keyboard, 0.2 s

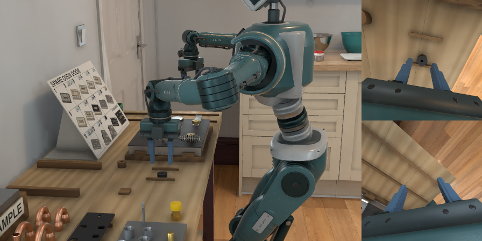R 35 430 1997, -1 100 0, 72 1 69, 70. L -69 500 1315, 0 100 1, 98 1 -19, 42. Base. Camera 558, -1 28 96, 100 2 0

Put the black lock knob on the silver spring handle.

L> f2 s1 q1
